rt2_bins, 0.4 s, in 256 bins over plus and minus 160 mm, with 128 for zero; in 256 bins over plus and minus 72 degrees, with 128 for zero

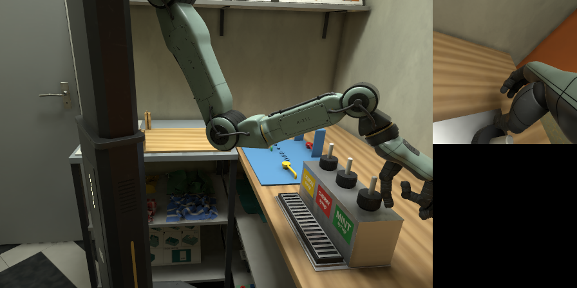R 374 -563 168, 1 -4 -100, 39 -92 4, 48, tips 19 26 148, 31 94 150, 8 94 150, -13 48 80. Base. Camera -309 -800 533, 53 77 -37, 83 -56 3

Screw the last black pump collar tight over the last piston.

0 106 137 128 128 128 128 126 128 123 128 128 128 128 128 128 128 128 128 128 128 128 128
